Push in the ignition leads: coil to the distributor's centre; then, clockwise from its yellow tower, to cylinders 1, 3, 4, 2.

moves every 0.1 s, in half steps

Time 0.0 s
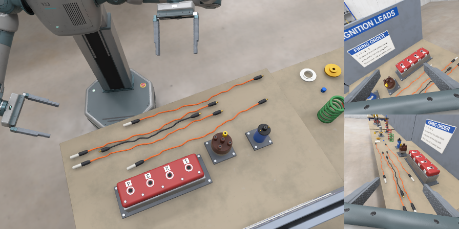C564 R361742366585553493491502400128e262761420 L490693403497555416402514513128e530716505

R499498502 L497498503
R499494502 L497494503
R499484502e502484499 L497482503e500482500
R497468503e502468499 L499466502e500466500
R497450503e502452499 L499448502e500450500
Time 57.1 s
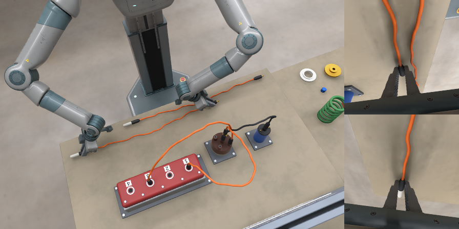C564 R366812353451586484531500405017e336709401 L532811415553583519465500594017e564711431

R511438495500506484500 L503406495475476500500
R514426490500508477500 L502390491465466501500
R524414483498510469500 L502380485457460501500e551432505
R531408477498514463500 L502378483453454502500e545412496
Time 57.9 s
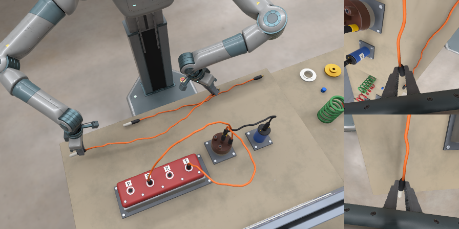C564 R376785345484598487515489402017e324692405 L532773410547589499430538560017e578685430

R560400453497518449500 L503384481449450502500e509392489
R560402453497518449500 L499394473449450502500e494400485
R560408453497518449500 L494420456449450502500e483428482
R561414448497518449500 L488448439447450502500e473460478
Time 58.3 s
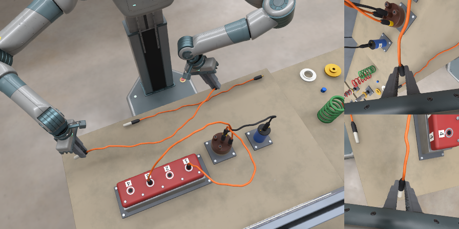C564 R386769337512598485501485401017e320686408 L532755405548587486417549525017e579668428

R566428447496518447500 L482480420447450502500e456474466
R569440442496518447500e500502500 L477500407447452502500e444494461
R574458438497518449500e503502497 L475512399447452502500e438514461
R580470435495518450500e521526484 L474516397447452502500e439536465
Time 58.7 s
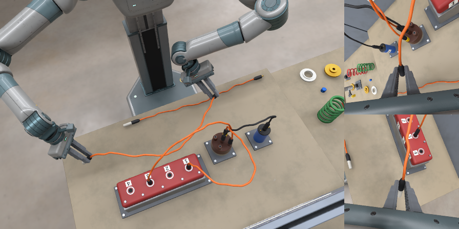C564 R397759327538590481486486402017e320685408 L528754391552582476415550485017e570666422

R584482434495520450500 L473518400445452503500e437548467
R586488433497520449500 L473520402445452503500e427550466
R582492436497520449500 L473522402445454503500e415532463
R578494437495518452500 L471522402445454503500e407530463
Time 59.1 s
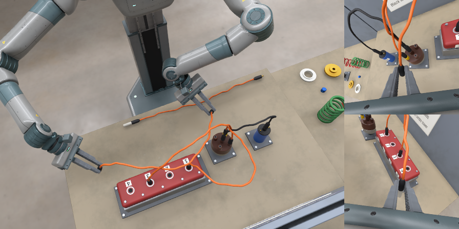C564 R411757316560576475472490405017e325692404 L524758374560574468424539448017e559673417

R574498445496518454500 L471522402445454503500e404542468
R571500450496518455500 L476522405447452502500e411554477
R567504457496514462500 L492522415449454502500e421558484
R563510464496512470500 L509522427451458503500
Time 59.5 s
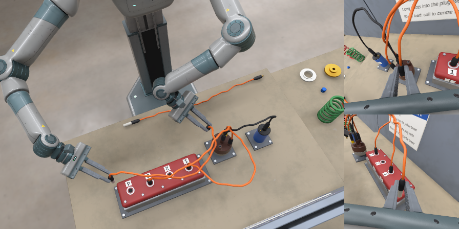C564 R421757308573560468462497407017e331702402 L520761359567565465440521423017e544680412

R559510472497508480500 L532522444459466501500
R554510477499506488500 L553524457469474502500
R549508483 L561522467482484501500
R542508487 L561518473
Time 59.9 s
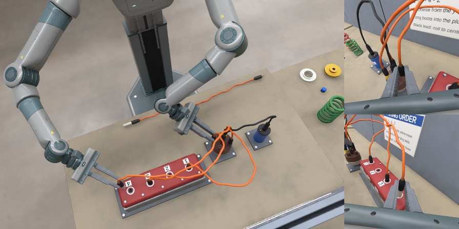C564 R431760302578551464458500409017e338709400 L526766348574558466457501410017e541687412

R530506490499500498500 L549512481
R523504494 L534508489
L519504495
hold
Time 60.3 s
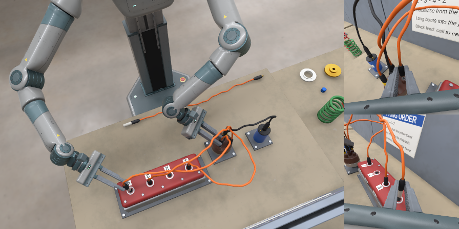C564 R435761300579550464458501409017e341711398 L533768345574558465458500409017e543688413

hold
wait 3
R503496503 L503498503
hold
hold
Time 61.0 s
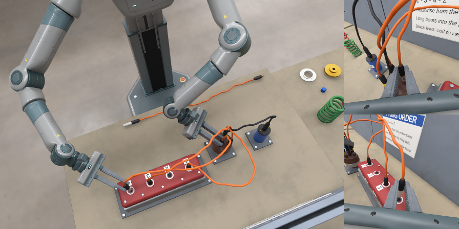C564 R436761300579550464458501409017e342711398 L533768345574557465458500409017e543688413

R503496503
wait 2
R499508504 L501506502
R498518507 L499514502
R498528507 L499520502
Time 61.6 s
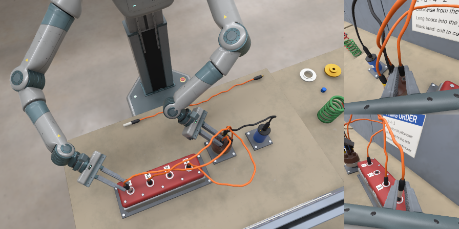C564 R436762300579550464458501409017e342712398 L533768345574558466458500409017e543689414

R499532504 L499522502
R501538502 L501522504
R501544502 L503522503
R501550504 L501524504
